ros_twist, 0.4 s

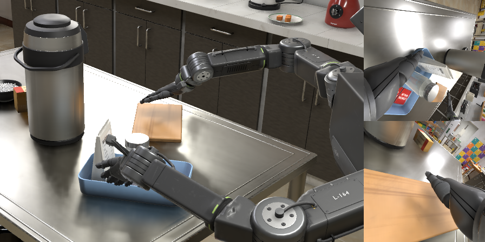R 521 -514 35, 10 8 -99, 79 -61 3, 25, tips 47 87 62, 23 120 82, 4 129 86, -15 120 85, -33 103 72. L 630 -47 158, -9 -99 12, -48 15 86, 25, tips 47 -87 62, 22 -120 81, 3 -129 86, -15 -122 82, -34 -104 71. Camera 601 1145 786, -7 -90 -42, -100 6 5

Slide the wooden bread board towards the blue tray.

right_twist: {linear: {x: -0.021, y: -0.109, z: -0.015}, angular: {x: 0.13, y: -0.10, z: -0.62}}
right_gripper: {position: 0.024}
right_thumb: {thumb_x: 0.000, thumb_y: 0.000, thumb_z: 0.000}
right_index: {index_x: 0.000, index_y: 0.000, index_z: 0.000}
right_middle: {middle_x: 0.000, middle_y: 0.000, middle_z: 0.000}
right_ring: {ring_x: 0.000, ring_y: 0.000, ring_z: 0.000}
right_little: {little_x: 0.001, little_y: 0.000, little_z: 0.000}
left_twist: {linear: {x: 0.000, y: 0.000, z: 0.000}, angular: {x: 0.00, y: 0.00, z: 0.00}}
left_gripper: {position: 0.025}
left_thumb: {thumb_x: 0.000, thumb_y: 0.000, thumb_z: 0.000}
left_index: {index_x: 0.000, index_y: 0.000, index_z: 0.000}
left_middle: {middle_x: 0.000, middle_y: 0.000, middle_z: 0.000}
left_ring: {ring_x: 0.000, ring_y: 0.000, ring_z: 0.000}
left_little: {little_x: 0.000, little_y: 0.000, little_z: 0.000}
